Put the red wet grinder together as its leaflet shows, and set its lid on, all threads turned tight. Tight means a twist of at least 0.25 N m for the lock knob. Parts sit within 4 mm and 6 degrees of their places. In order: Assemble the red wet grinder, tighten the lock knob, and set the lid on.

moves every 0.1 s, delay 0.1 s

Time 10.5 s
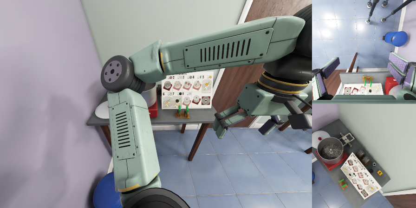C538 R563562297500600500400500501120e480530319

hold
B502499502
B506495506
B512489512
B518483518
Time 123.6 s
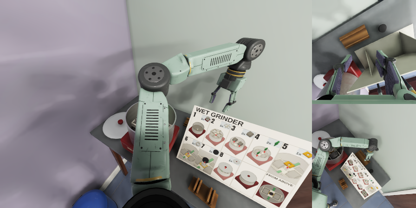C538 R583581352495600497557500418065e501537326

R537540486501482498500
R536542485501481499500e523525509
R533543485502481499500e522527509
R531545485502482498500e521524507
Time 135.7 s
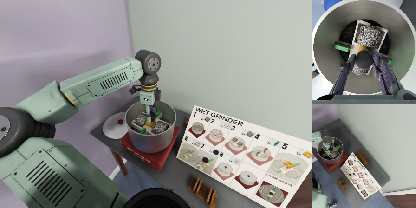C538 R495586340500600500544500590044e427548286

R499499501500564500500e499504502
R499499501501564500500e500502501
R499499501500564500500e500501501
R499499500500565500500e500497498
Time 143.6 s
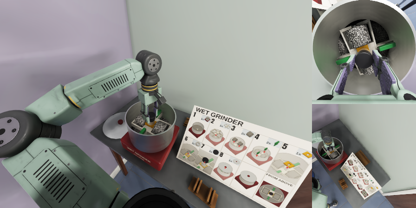C538 R496587340500600500416500446044e427550287

R498500501501563500500e500501500
R498500502501559500512e499503501
R498500502501539500500
hold
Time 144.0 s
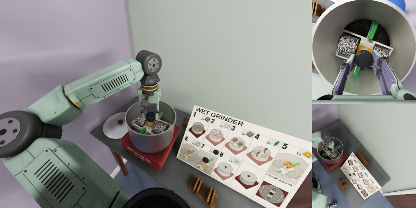C538 R495587340500600500404500527047e427550287

Re500498498
R500500499500496500500
R500500499500475500500
R500500500500452500500
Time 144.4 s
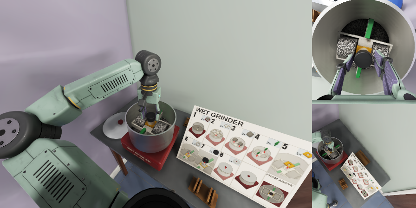C538 R495587340500600500404500528056e426550287

R500499500500440500500e506469484
R500499500500436500500e505479489
R500500500500437500500e502492495
R500501501500436499500e501498498
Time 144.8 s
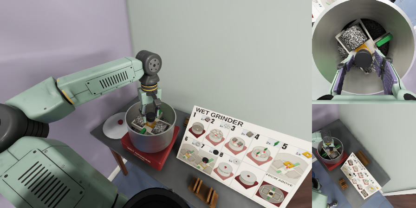C538 R495587340499600500421500438056e428541282

R500500501500436500500e500498499
R500499500500435500500e499501501
R500500500500436500500e499504502
R500501500500436500500e499501500
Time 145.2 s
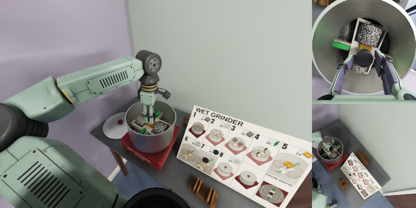C538 R495587341500600500488500401056e428541282

R500500500500436500500e499502500
R500499499500436500500e500501501
R500500500500436500500e500499499
R500500500500436500500e500498499
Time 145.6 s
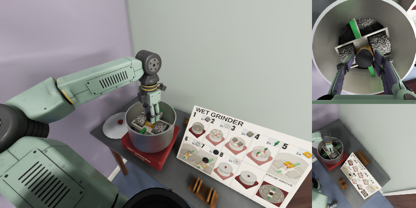C538 R495587340500600500570500428056e428541282

R500500500500436500500e500501500
R500500500500436500500e500500499
R500500500500437500500e501498499
R500500500500437500500e500500500
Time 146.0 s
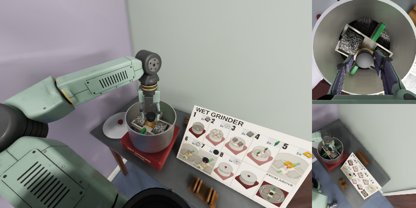C538 R495586340500600500599500510056e428541282

R500500500500436500500e500500500
R500500500500437500500e500501501
R500500500500437500500e500500501
R501500500500441500460e499505503
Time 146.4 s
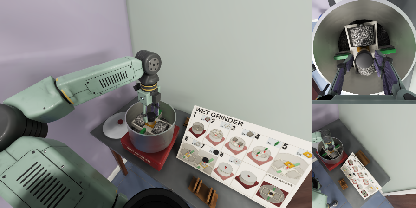C538 R495587340500600500555500584056e428540281

R500500500500460500460e499506504
R500500500500483500460
R500500500500497500500
hold
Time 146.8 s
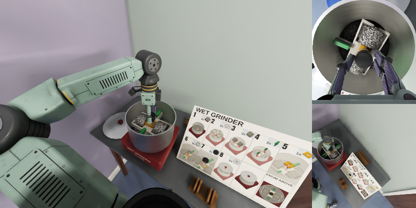C538 R495587340500600500511500599054e428542282

R500500500500501500460
R500500500500500500460
R500500500500500500490
R500500500500500500490
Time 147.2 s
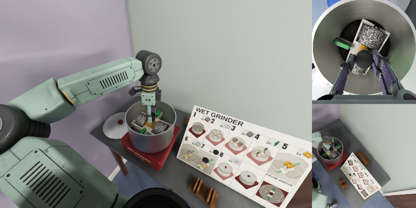C538 R495587340500600500511500599044e428542283

R500500500500500500490
hold
hold
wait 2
R500500500500525500500
